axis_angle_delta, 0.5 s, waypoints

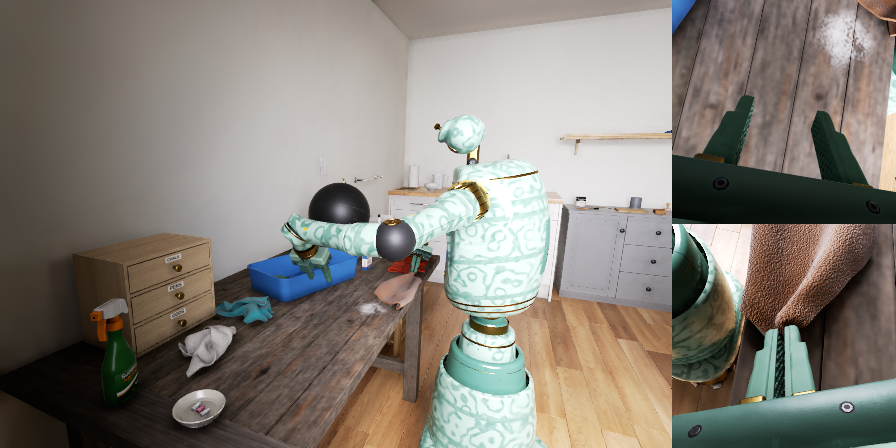R 312 -193 43, 2 71 -71, 92 27 30, 4. L 479 347 160, -1 -58 -81, -100 1 0, 50. Base. Camera -21 1308 539, 41 -89 -19, -91 -42 0

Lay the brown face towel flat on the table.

right position: 0.0 0.1 0.0; rotation: -0.79 0.56 -0.25 0.1; gripper: 0.4
left position: -3.0 -18.0 -3.2; rotation: 0.73 -0.23 -0.64 22.8
base: 0.0 0.0 0.0
